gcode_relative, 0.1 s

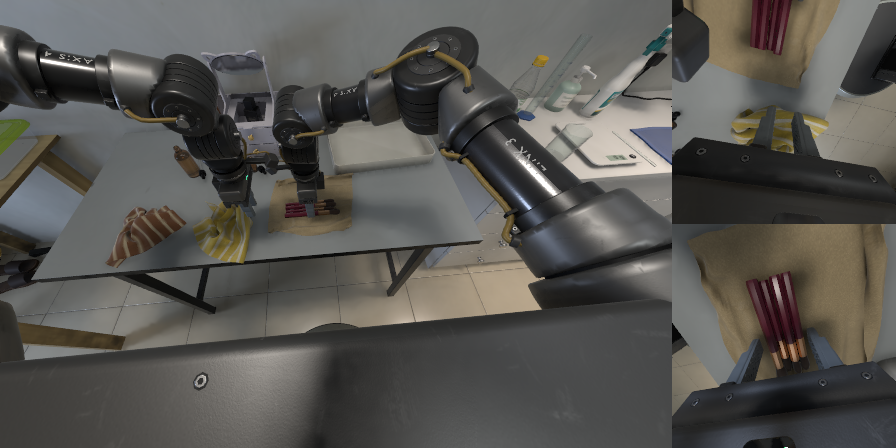R 527 33 30, 1 0 -100, 100 1 0, 62. L 477 180 98, 1 1 -100, -100 -1 -1, 24. Base. Head -5 58. Camera 119 -6 560, 53 -5 -85, -9 -100 0

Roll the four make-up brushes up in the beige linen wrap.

T1 G91 G1 X-2.3 Y-3.2 Z5.5 A0.0 B0.0 C0.0 S53.4
T2 G91 G1 X-0.5 Y-0.6 Z-1.5
